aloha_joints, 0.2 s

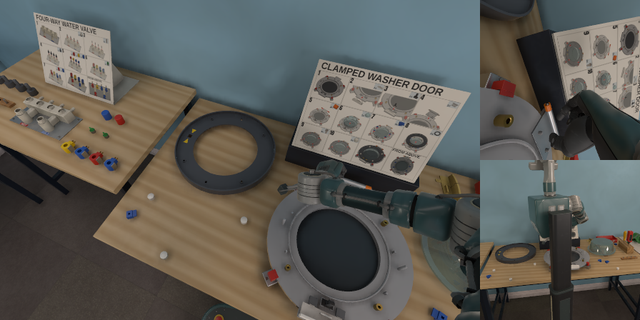R joints 56 40 -101 90 5 -82 73, 546 -253 910, 4 -63 -78, 99 -5 9, 14, tips 15 26 124, 15 67 125, 6 43 74, -10 40 66, -22 39 59. Torso joints 888. Base. Camera 126 6 1598, 56 7 -82, 13 -99 0
[0.980, 0.690, -1.762, 1.579, 0.090, -1.437, 1.267, 0.15, 0.015, 0.026, 0.124, 0.015, 0.067, 0.125, 0.006, 0.043, 0.074, -0.010, 0.040, 0.066, -0.022, 0.039, 0.059, 0.888, 0.000, 0.000, 0.000]

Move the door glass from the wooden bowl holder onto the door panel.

[1.012, 0.878, -1.789, 1.788, 0.197, -1.291, 1.145, 0.15, 0.015, 0.026, 0.124, 0.015, 0.068, 0.125, 0.006, 0.044, 0.074, -0.010, 0.040, 0.065, -0.021, 0.040, 0.059, 0.888, 0.000, 0.000, 0.000]
